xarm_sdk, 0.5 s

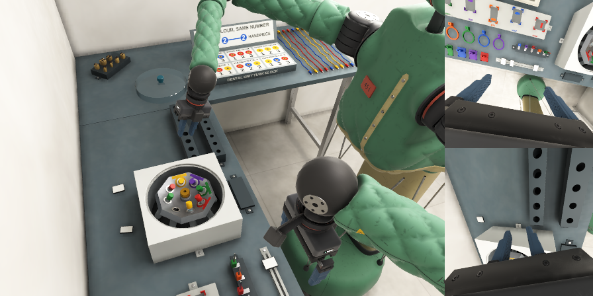R 707 -202 167, 31 3 -95, -94 -16 -31, 31. L 609 377 350, 0 0 -100, 0 -100 0, 110. Base. Camera 853 607 947, -23 -65 -73, -95 31 2
right.set_servo_cartesian([706.7, -201.9, 166.5, -161.7, -1.4, -80.5])
right.set_gripper_position(239)
left.set_servo_cartesian([608.8, 376.7, 350.2, 179.9, 0.1, 0.0])
left.set_gripper_position(850)
base.move(0.0, 0.0, 0.0)

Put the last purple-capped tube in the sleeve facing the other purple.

right.set_servo_cartesian([662.1, -317.5, 164.6, -168.3, -1.4, -75.7])
left.set_servo_cartesian([608.6, 376.1, 350.5, 179.9, 0.1, 0.0])
base.move(0.0, -0.1, 0.0)
